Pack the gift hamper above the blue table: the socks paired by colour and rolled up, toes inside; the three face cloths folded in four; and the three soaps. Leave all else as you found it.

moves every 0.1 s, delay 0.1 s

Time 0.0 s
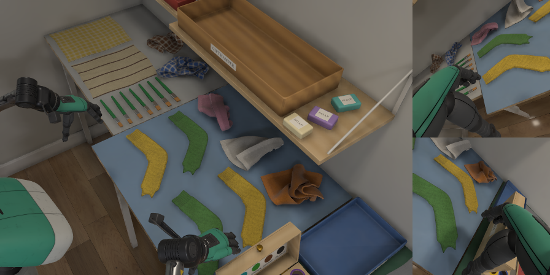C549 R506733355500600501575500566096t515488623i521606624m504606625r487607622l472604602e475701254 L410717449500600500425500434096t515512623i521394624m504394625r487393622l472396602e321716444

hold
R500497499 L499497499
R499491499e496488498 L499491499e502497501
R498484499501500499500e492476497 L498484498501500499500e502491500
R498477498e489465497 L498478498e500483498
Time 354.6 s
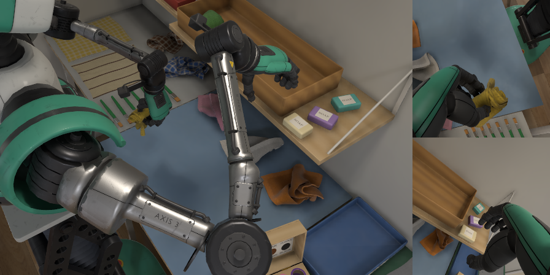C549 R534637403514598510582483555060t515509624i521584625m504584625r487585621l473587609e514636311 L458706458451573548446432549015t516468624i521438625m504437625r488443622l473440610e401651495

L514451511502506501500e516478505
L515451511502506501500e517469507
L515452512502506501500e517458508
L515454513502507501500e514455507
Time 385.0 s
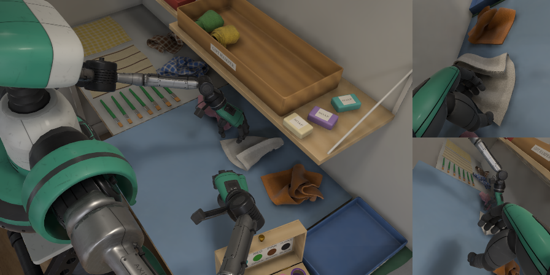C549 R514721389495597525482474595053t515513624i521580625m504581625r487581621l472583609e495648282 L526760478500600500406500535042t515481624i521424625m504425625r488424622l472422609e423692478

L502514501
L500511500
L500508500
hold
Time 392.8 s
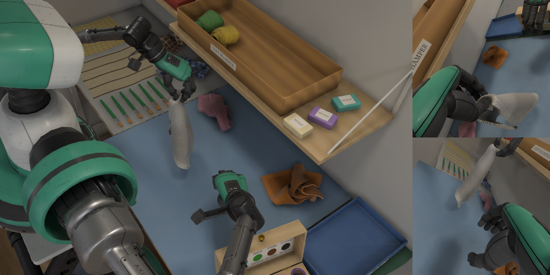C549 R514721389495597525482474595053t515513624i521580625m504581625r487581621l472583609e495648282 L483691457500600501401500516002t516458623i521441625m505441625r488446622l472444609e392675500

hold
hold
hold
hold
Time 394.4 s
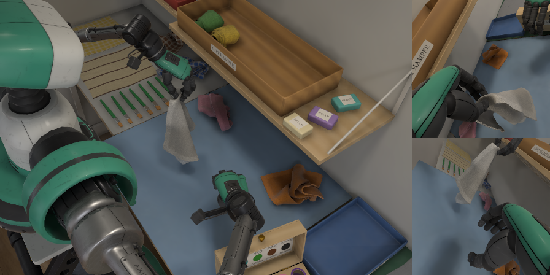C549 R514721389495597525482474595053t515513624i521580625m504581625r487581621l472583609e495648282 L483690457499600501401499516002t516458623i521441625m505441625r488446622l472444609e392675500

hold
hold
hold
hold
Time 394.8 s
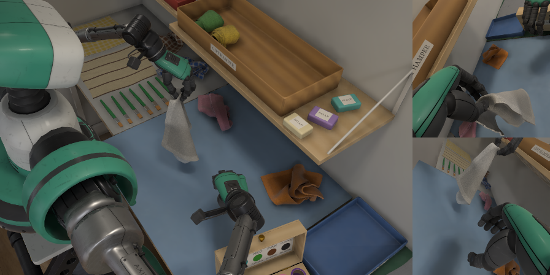C549 R514721389495597525482474595053t515513624i521580625m504581625r487581621l472583609e495648282 L483690457499600501401499516002t516458623i521441625m505441625r488446622l472444609e392675500

hold
hold
hold
hold
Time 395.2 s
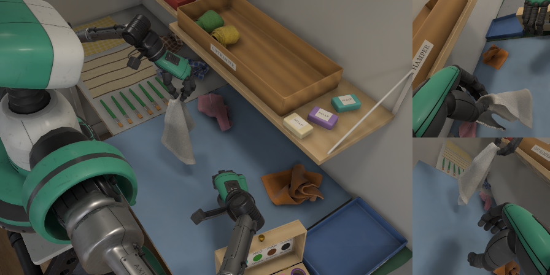C549 R514721389495597525482474595053t515513624i521580625m504581625r487581621l472583609e495648282 L483690457499600501401499516002t516458623i521441625m505441625r488446622l472444609e392675500

hold
hold
hold
hold
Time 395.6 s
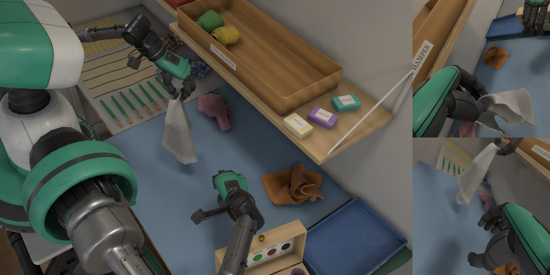C549 R514721389495597525482474595053t515513624i521580625m504581625r487581621l472583609e495648282 L483690457499600501401499516002t516458623i521441625m505441625r488446622l472444609e392675500

hold
hold
hold
hold
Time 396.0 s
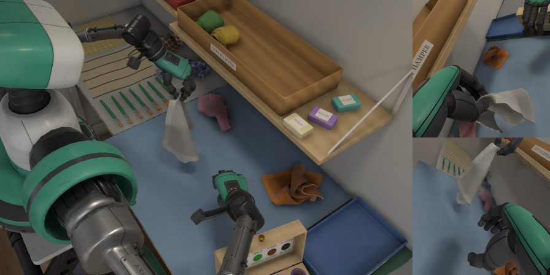C549 R514721389495597525482474595053t515513624i521580625m504581625r487581621l472583609e495648282 L483690457499600501401499516002t516458623i521441625m505441625r488446622l472444609e392675500

hold
hold
hold
hold
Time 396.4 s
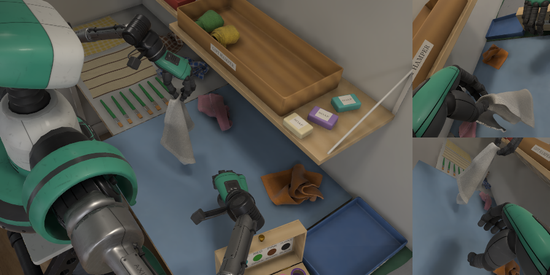C549 R514721389495597525482474595053t515513624i521580625m504581625r487581621l472583609e495648282 L483690457499600501401499516002t516458623i521441625m505441625r488446622l472444609e392675500

hold
hold
hold
hold
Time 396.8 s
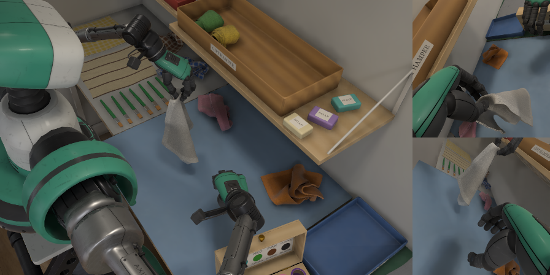C549 R514721389495597525482474595053t515513624i521580625m504581625r487581621l472583609e495648282 L483690457499600501401499516002t516458623i521441625m505441625r488446622l472444609e392675500

hold
hold
hold
hold
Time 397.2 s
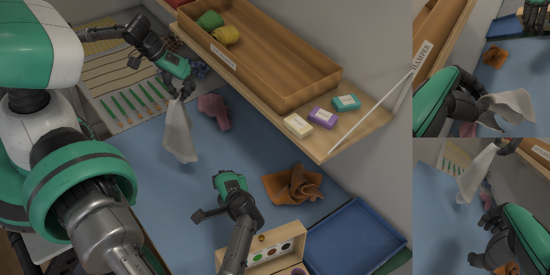C549 R514721389495597525482474595053t515513624i521580625m504581625r487581621l472583609e495648282 L483690457499600501401499516002t516458623i521441625m505441625r488446622l472444609e392675500

hold
hold
hold
hold
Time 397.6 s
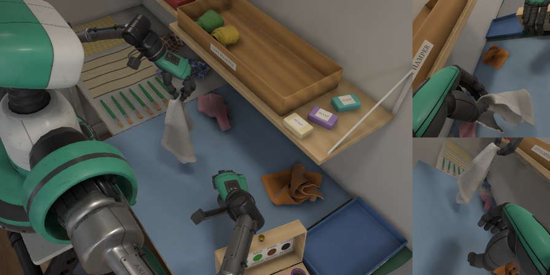C549 R514721389495597525482474595053t515513624i521580625m504581625r487581621l472583609e495648282 L483690457499600501401499516002t516458623i521441625m505441625r488446622l472444609e392675500

hold
hold
hold
hold
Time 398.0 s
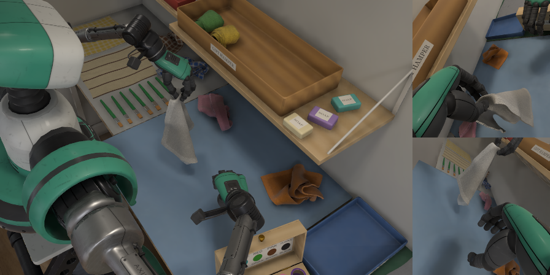C549 R514721389495597525482474595053t515513624i521580625m504581625r487581621l472583609e495648282 L483690457499600501401499516002t516458623i521441625m505441625r488446622l472444609e392675500

hold
hold
hold
hold
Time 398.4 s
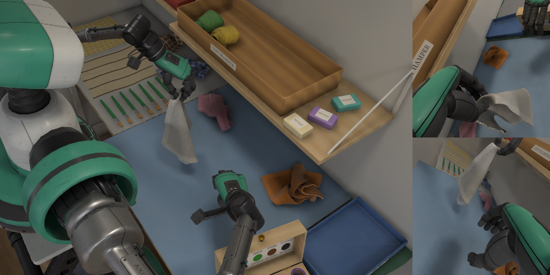C549 R514721389495597525482474595053t515513624i521580625m504581625r487581621l472583609e495648282 L483690457499600501401499516002t516458623i521441625m505441625r488446622l472444609e392675500

hold
hold
hold
hold
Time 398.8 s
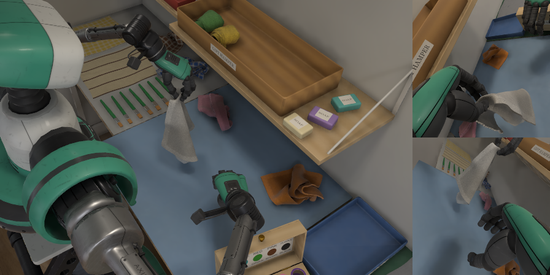C549 R514721389495597525482474595053t515513624i521580625m504581625r487581621l472583609e495648282 L483690457499600501401499516002t516458623i521441625m505441625r488446622l472444609e392675500

hold
hold
hold
L499500501
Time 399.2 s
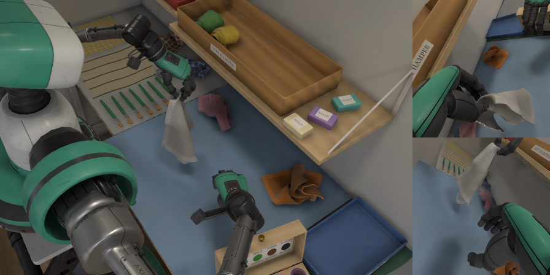C549 R514721389495597525482474595053t515513624i521580625m504581625r487581621l472583609e495648282 L483690457499600501401499516002t516458623i521441625m505441625r488446622l472444609e392675500

L493500503500500501500
L484500506500500502500
L476499510500500503500
L470499512501501504500
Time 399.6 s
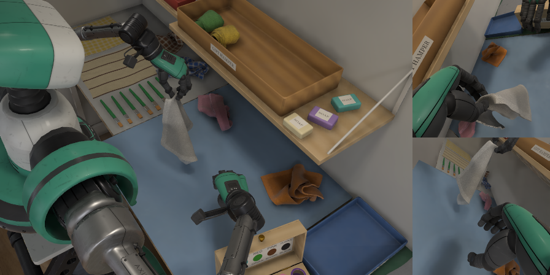C549 R514721389495597526482474595053t515513624i521580625m504581625r487581621l472583609e495648282 L477690459497600501401497516003t516458623i521441625m505441625r488446622l472444609e386673501

L469500512501501505500
L472500511501501506500
L476500509500501506500
L479500508500501505500
